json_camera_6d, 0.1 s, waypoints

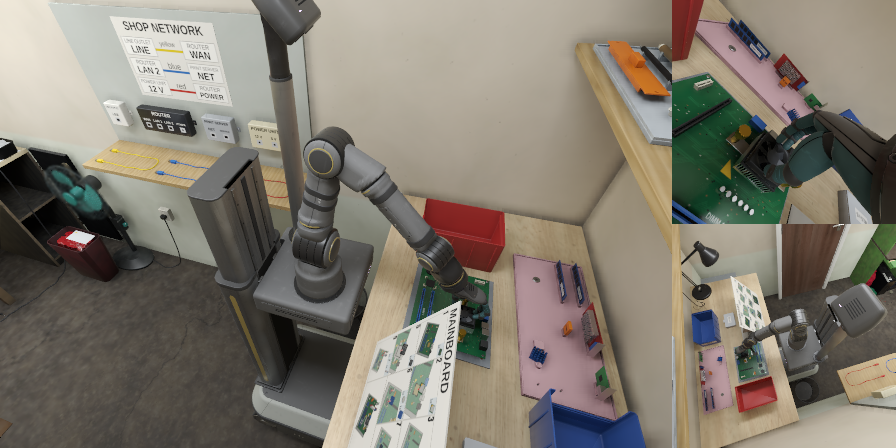R 323 215 853, 3 72 69, 93 23 -28, 33, tips 13 17 104, 20 63 105, 5 63 105. Base. Camera 839, -3 -72 -69
{"arm": {"position": [0.323, 0.215, 0.853], "rotation": [0.355, -0.653, 0.670, 0.935, 0.225, -0.275], "gripper": 0.033, "thumb": [0.013, 0.017, 0.104], "index": [0.020, 0.063, 0.105], "middle": [0.005, 0.063, 0.105]}, "base": [0.000, 0.000, 0.000]}

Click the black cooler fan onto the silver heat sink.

{"arm": {"position": [0.324, 0.221, 0.859], "rotation": [0.355, -0.653, 0.669, 0.934, 0.226, -0.275], "gripper": 0.036, "thumb": [0.013, 0.015, 0.105], "index": [0.020, 0.063, 0.105], "middle": [0.005, 0.063, 0.105]}, "base": [0.000, 0.000, 0.000]}
